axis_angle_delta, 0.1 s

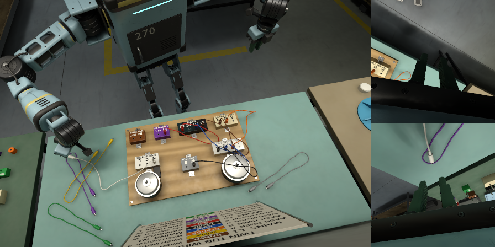R 362 -562 98, -30 -44 -85, 76 -65 7, 23. L 380 340 234, -15 0 -99, 1 100 -1, 23. Base. Camera 910 -242 916, -44 19 -88, 46 88 -5

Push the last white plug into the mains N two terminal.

right position: 0.3 -0.5 -2.1; rotation: 0.57 0.69 0.45 4.3
left position: 0.0 0.0 0.0
base: 0.0 0.0 0.0
